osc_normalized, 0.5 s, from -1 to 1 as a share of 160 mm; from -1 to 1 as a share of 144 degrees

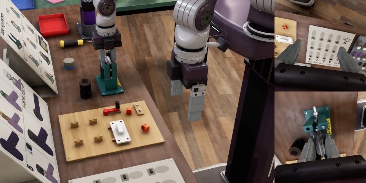R 435 -169 88, 0 0 -100, -100 1 0, 27. L 356 332 250, 0 0 -100, 0 100 0, 94. Base. Camera 664 966 767, -23 -79 -57, -96 29 0

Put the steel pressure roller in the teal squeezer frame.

[0.000, 0.001, -0.037, 0.000, 0.000, 0.000, 0.17, 0.000, 0.000, 0.000, 0.000, 0.000, 0.000, -1.00, 0.000, 0.000, 0.000]
